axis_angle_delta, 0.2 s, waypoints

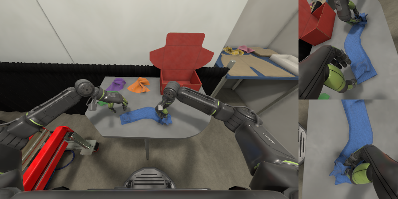R 432 -101 824, -26 -41 -87, 48 73 -49, 0, tips 14 48 121, 23 59 126, 5 60 126, -12 51 122, -28 53 109. L 452 177 879, 0 0 -100, -37 93 0, 40, tips 15 -19 124, 21 -75 125, 4 -74 125, -13 -75 122, -28 -77 109. Base. Head 0 48. Camera 102 1 1361, 67 0 -74, 0 -100 0

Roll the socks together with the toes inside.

right position: 0.3 0.4 0.0; rotation: -0.84 0.54 0.00 6.6; thumb: 0.6 3.0 -1.8; index: -0.3 -2.6 -1.2; middle: 0.0 -1.6 -0.7; ring: -0.1 0.0 -0.1; little: 0.0 0.0 0.0
left position: 0.0 0.0 0.0; gripper: 4.0; thumb: 0.0 0.0 0.0; index: 0.0 0.0 0.0; middle: 0.0 0.0 0.0; little: 0.0 -0.1 0.0
base: 0.0 0.0 0.0
